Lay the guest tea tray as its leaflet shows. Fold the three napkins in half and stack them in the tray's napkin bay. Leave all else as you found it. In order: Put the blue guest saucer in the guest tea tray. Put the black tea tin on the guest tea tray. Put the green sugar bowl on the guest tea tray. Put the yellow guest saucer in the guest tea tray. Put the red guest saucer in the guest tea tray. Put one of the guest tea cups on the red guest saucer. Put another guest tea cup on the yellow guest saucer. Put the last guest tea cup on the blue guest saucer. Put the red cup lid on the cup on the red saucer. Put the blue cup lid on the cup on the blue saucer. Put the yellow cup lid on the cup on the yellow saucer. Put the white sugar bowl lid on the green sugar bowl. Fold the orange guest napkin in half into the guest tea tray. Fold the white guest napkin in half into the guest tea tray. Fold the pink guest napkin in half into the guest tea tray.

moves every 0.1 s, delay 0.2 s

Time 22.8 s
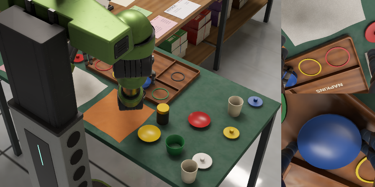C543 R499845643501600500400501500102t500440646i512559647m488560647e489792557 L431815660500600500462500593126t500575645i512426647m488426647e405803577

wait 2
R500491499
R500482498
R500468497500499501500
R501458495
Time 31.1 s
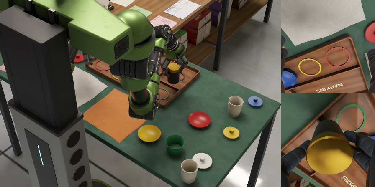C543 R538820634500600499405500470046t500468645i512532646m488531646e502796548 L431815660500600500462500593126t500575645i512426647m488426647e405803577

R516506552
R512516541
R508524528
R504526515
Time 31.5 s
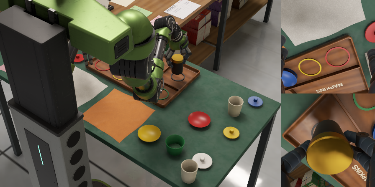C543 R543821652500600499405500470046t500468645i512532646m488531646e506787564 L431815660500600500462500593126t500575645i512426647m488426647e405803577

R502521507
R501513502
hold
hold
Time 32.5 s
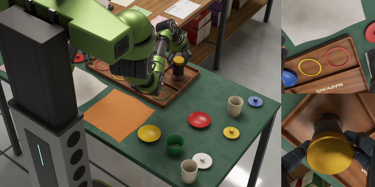C543 R545830658500600500405500470046t500468645i512532646m488531646e507783569 L431815660500600500462500593126t500575645i512426647m488426647e405803577

R501506498
R501506498
R500507498
R500507498
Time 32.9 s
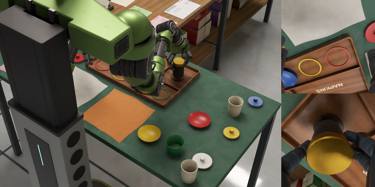C543 R545833658500600500404500471046t500468645i512532646m488531646e507783569 L431815660500600500462500593126t500575645i512426647m488426647e405803577

R500507498
R500506499
R500506499
R500506499
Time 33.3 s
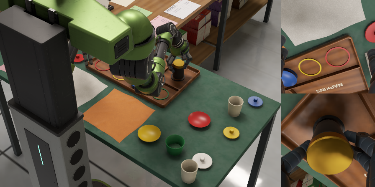C543 R545835658500600500404500471046t500468645i512532646m488531646e507783568 L431815660500600500462500593126t500575645i512426647m488426647e405803577

hold
R500499499
hold
hold
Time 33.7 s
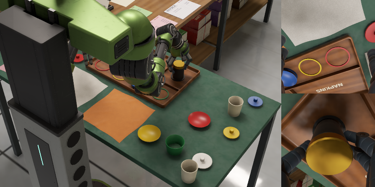C543 R545836658500600500404500471046t500468645i512532646m488531646e507783569 L431815660501600500462500593126t500575645i512426647m488426647e405803577

hold
hold
hold
R500499498t500512498i500487497m500490498
Rt500505499i500495499m500496499
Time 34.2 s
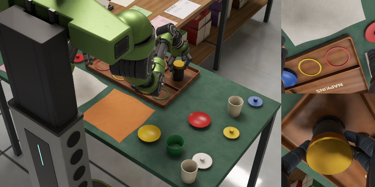C543 R545836658500600500404500471046t500468645i512532646m488531646e508783569 L431815660500600500462500593126t500575645i512426647m488426647e405803577

Rt500499500i500501500m500501500
Rt500498500i500502500m500502500
Rt500497500i500503500m500503500
Rt500497500i500504500m500504500
Rt500489500i500510500m500511500
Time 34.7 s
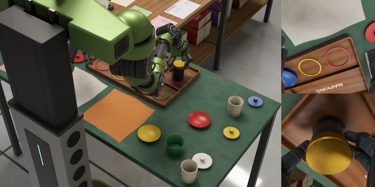C543 R545836658500600500404500471050t500466645i512533646m488532646e507783568 L431815660500600500462500593126t500575645i512426647m488426647e405803577

Rt500491500
hold
hold
hold
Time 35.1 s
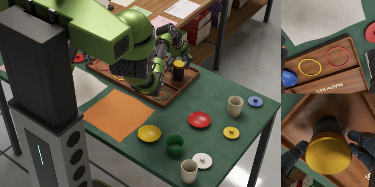C543 R545836658500600500404500471066t500458645i512541646m488540646e507783568 L431815660500600500462500593126t500575645i512426647m488426647e405803577

hold
R499490499t500499500i500501500m500502500
R499480498t500497500i500503500m500503500
R499466497
R500458492t500497500i500503500m500503500
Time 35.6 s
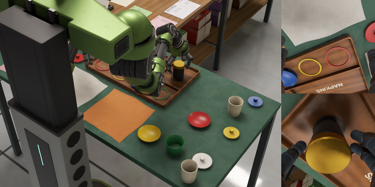C543 R545835658500600500404500471071t500455645i512544646m488544646e507783568 L431815660500600500462500593126t500575645i512426647m488426647e405803577

R499455481t500495500i500505500m500505500
R499459468500501500500t500497500i500503500m500503500
R498473454500503500500t500495500i500506500m500506500
R498486445500504500500i500503500m500503500
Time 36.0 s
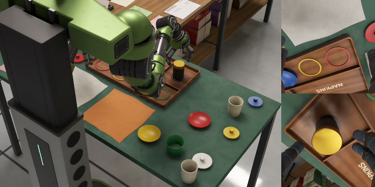C543 R545822655500600500404500471080t500451645i512548646m488548646e507784568 L431815660500600500462500593126t500575645i512426647m488426647e405803577

R498498439499505500500t500495500i500505500m500505500
R498502437499506500500i500503500
R498504437499506500500t500496500i500504500m500504500
R497505437500506500500i500503500
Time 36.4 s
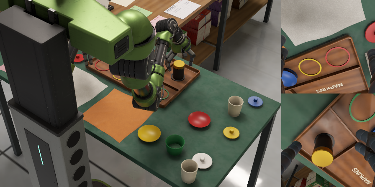C543 R544817637500600501403501475089t500446645i512552647m488552646e506791556 L431815660501600500462500593126t500575645i512426647m488426647e405803577

R497505437499506500500t500497500i500504500m500504500
R497505437499507500500t500497500
R497505437499507500500t500497500i500503500m500504500
R497505437500506500500t500497500i500503500
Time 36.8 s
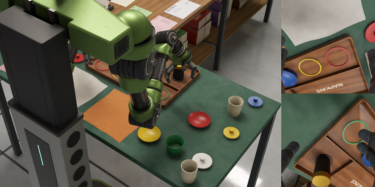C543 R544819617501600501402501482096t500443645i512556647m488556646e503799540 L431815660501600500462500593126t500575645i512426647m488426647e405803577

R497505437500506500500t500497500i500503500m500503500
R497504438499506500500t500497500i500503500m500503500
R497505438499506500500t500497500i500503500m500503500
R496505438499506500500t500497500i500503500m500503500
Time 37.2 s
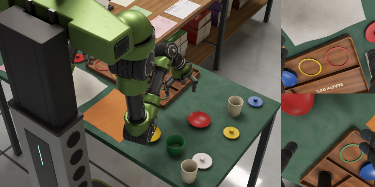C543 R543821596501600501401501489103t500439645i512559647m488559646e498803524 L431815660500600500462500593126t500575645i512426647m488426647e405803577

R494506438500506500500
R492507438500506500500
R490509439499507500500
R488510440499507500500
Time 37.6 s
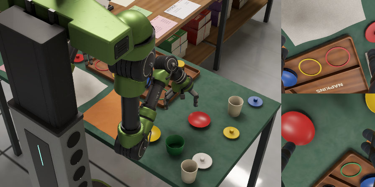C543 R542822576501600501400501496109t500436645i512562647m488562647e491803507 L431815660500600500462500593126t500575645i512426647m488426647e405803577

R487511440499507500500
R487511441500506500500
R487510446500506500500
R488508453500505500500
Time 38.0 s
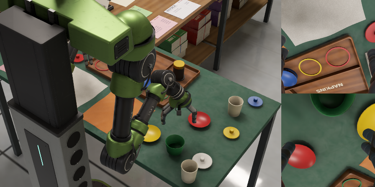C543 R538826556500600501400500504109t500436645i512562647m488563647e480800489 L431815660500600500462500593126t500575645i512426647m488426647e405803577

R491506464500504500500
R494504474500503500500
R496503485
hold
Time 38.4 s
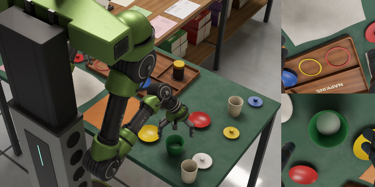C543 R535828542500600501400500509109t500436645i512562647m488563647e467793477 L431815660500600500462500593126t500575645i512426647m488426647e405803577

hold
R500500499
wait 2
R501508502499500500500t500503500i500499500m500498500
R501517505t500507501i500495501m500495501
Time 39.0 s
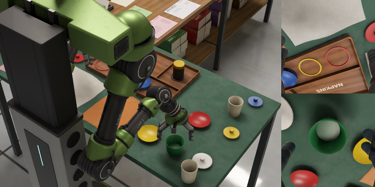C543 R535829539500600501401500510109t500436645i512562647m488563647e463790475 L431815660500600500462500593126t500575645i512426647m488426647e405803577

R501525505t500502500i500499500m500499500
R501527504t500507501i500495501m500494501
R501527502t500501500i500499500m500498500
R500526500t500505500i500498500m500497500
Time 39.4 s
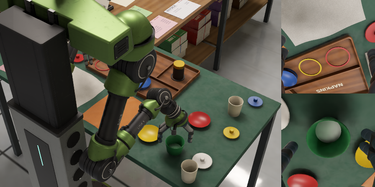C543 R535835540500600500401500510102t500440646i512560647m488560647e465791475 L431815660500600500462500593126t500575645i512426647m488426647e405803577

R500519500t500510501i500493501m500493501
Rt500498499i500500499m500501499
hold
Rt500493499i500503499m500504499
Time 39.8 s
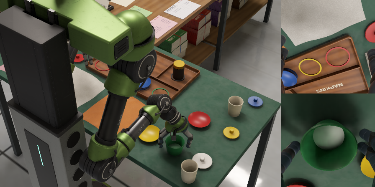C543 R535842541500600500401500510091t500448646i512556648m488555647e465791475 L431815660500600500462500593126t500575645i512426647m488426647e405803577

R499500499
hold
Rt500510500i500492500m500491500
Rt500513500i500488500m500488500
